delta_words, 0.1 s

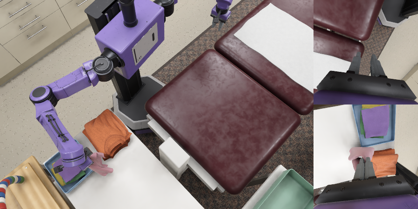R -350 1037 187, -9 99 10, -68 -14 72, 6. L 313 1082 958, 0 100 0, -80 0 60, 30. Base. Camera 2024, -3 92 40, 100 4 0

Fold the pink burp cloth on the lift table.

R left 56 down 5 near 9 tipaway 2 tipleft 2 close 6 L right 0 B500500500
